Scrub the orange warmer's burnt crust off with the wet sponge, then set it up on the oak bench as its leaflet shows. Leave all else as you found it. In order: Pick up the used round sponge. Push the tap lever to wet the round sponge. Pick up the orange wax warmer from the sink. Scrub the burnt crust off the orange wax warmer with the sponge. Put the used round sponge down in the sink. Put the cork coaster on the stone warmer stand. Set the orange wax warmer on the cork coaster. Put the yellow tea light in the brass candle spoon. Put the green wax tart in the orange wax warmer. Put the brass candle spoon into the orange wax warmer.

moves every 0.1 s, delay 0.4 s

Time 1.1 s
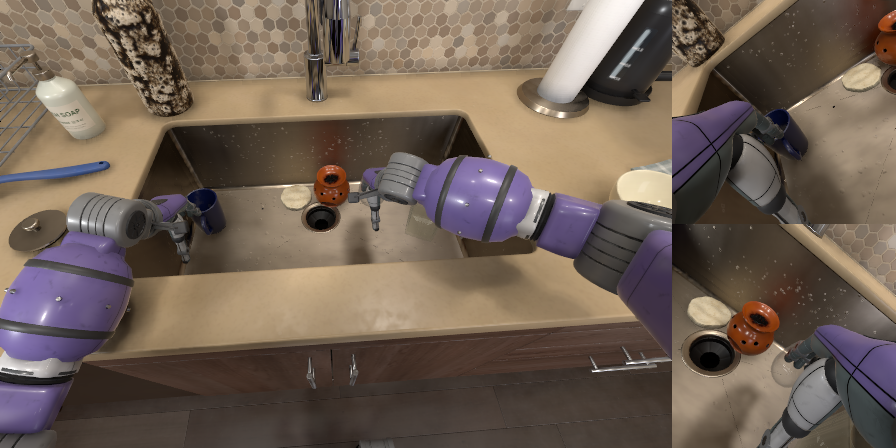C555 R518635361500600500488500599096t515488623i521606624m504606625r487607622e580569292 L420631338500600500512500401096t515512623i521394624m504394625r487393622e412593240 E493555

hold
Le490494501
Le476484502
Le469476504
L500500500e469473505
Le471472507
Le474472508
Le477472509
Le480472510
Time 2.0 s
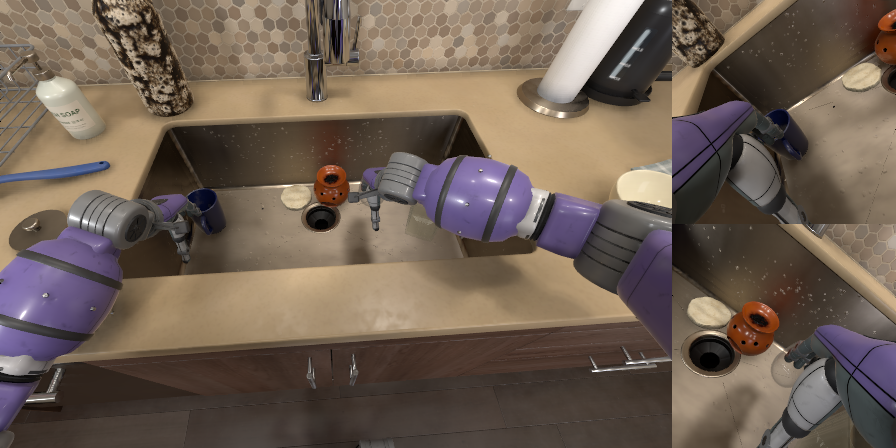C555 R518635361500600500488500599096t515488623i521606624m504606625r487607622e580569292 L420631338500600500513500401096t515512623i521394624m504394625r487393622e401584242 E493555

Le483473511
Le486474511
Le488474512
Le491475512
Le493476512
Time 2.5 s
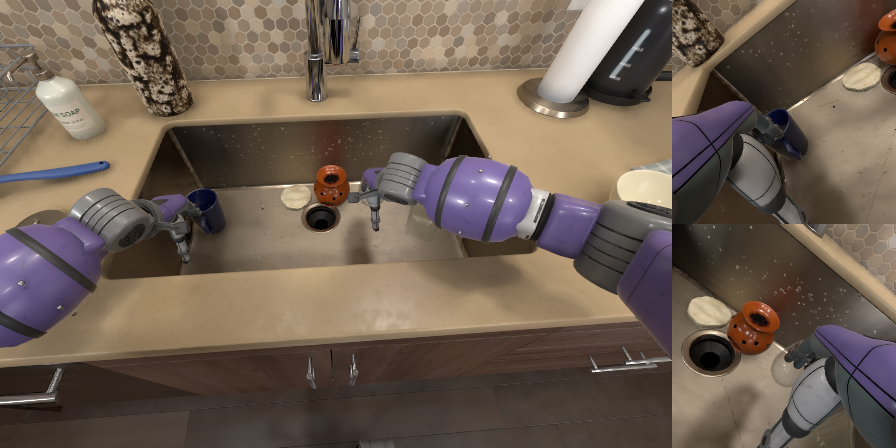C555 R518635360500600500488500599096t515488623i521606624m504606625r487607622e580569292 L420631338500600500513500401096t515512623i521394624m504394625r487393622e389570247 E493555

Le494477512
Le495479512
Le496478512
Le498479512
Le499478513
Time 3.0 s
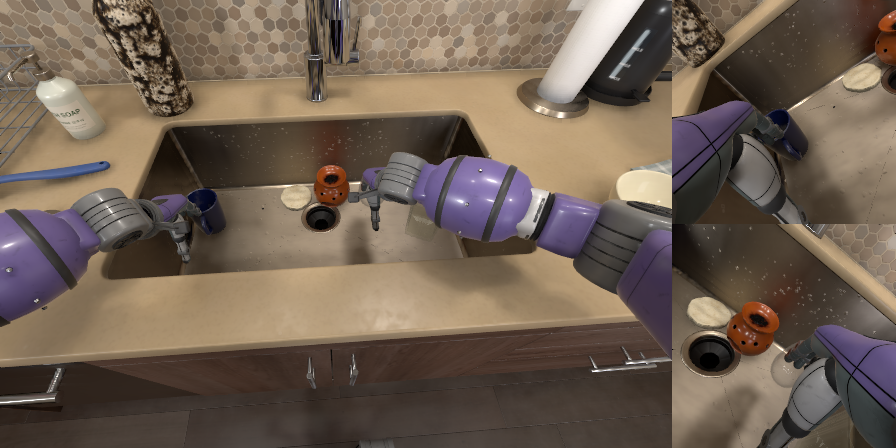C555 R518635361500600500488500599096t515488623i521606624m504606625r487607622e580569292 L420631338500600500513500401096t515512623i521394624m504394625r487393622e385557253 E493555

Le501479514
Le502478514
Le503478515
Le504479515
Le506479516
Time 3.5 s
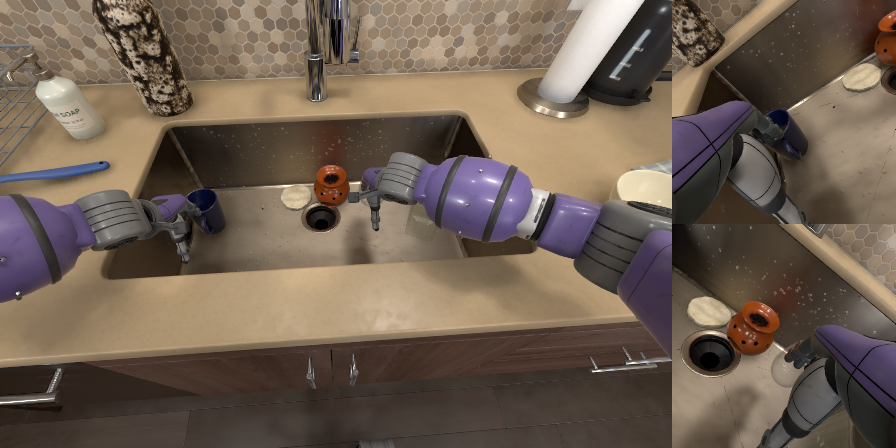C555 R518635360500600500488500599096t515488623i521606624m504606625r487607622e580569292 L420631338500600500513500401096t515512623i521394624m504394625r487393622e384546260 E493555

Le505484511
hold
hold
hold
R499500499 L500500498 B501500499
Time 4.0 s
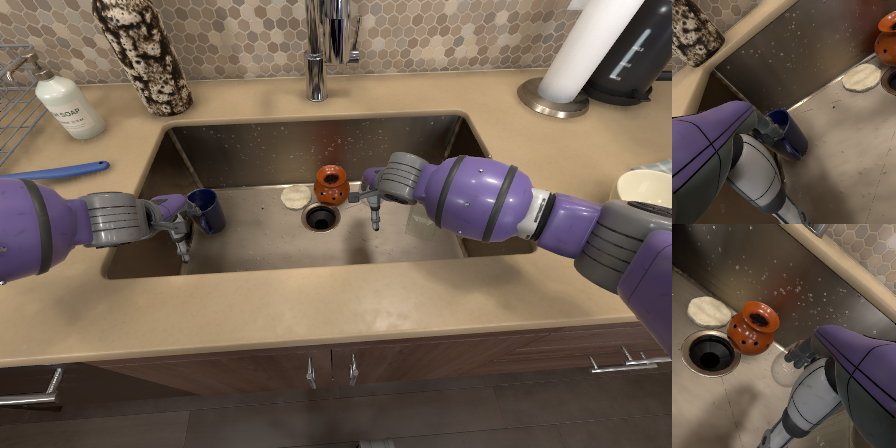C555 R518635361500600500488500599096t515488623i521606624m504606625r487607622e580569292 L420630338500600500513500401096t515512623i521394624m504394625r487393622e386536267 E493555

R498500498500499500500 L499500495 B503501497
R496500496 L497501490500499500500 B505502493
R494500493500498500500 L495501486500497500500 B508503490
R492500491500497500500 L494500483500497500500 B511504487
R491501490500497500500 L493500480500497500500 B513505485
R490501490500497500500 L494501479500497500500 B514505484
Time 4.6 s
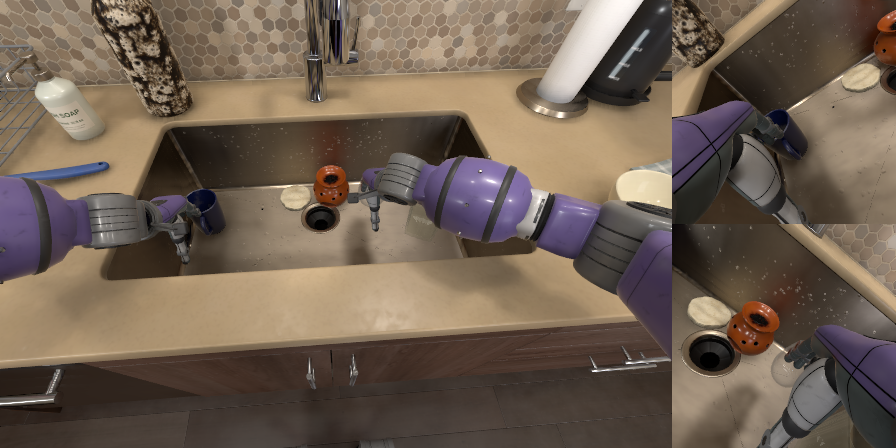C555 R518635360500600500487500599096t515488623i521606624m504606625r487607622e580569292 L419630337500600500513500401096t515512623i521394624m504394625r487393622e385536267 E493555

R490500489500497500500 L494501477499497500500e492498485 B514505483
R491500489500497500500 L495500478499497500500e493497486 B514504484
R492500490500497500500 L495499480500497500500 B512504485
R494500491500497500500 L496500482500497500500 B511504487
R495500492500497500500 L497500486 B508503489
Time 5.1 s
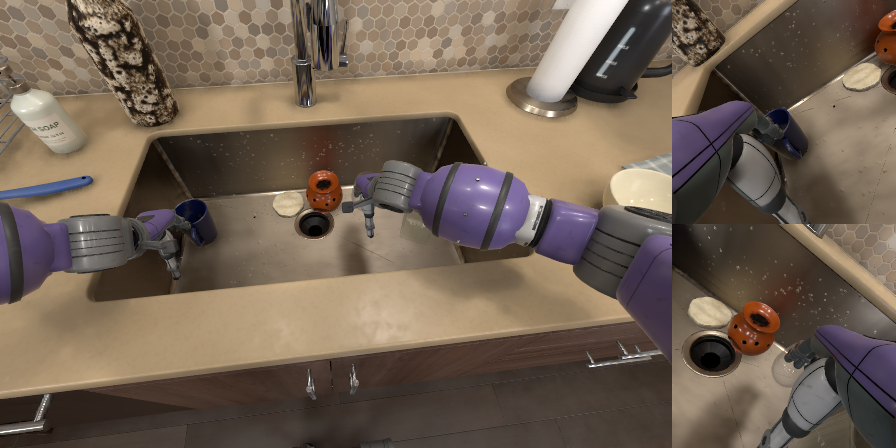C555 R513635355500600500482500598096t515488623i521606624m504606625r487607622e581570291 L417631326500600500518500402096t515512623i521394624m504394625r487393622e380536258 E493555

R496500495 L498500491500499500500 B506502493
R498500497 L499500495 B503501497
hold
hold
hold
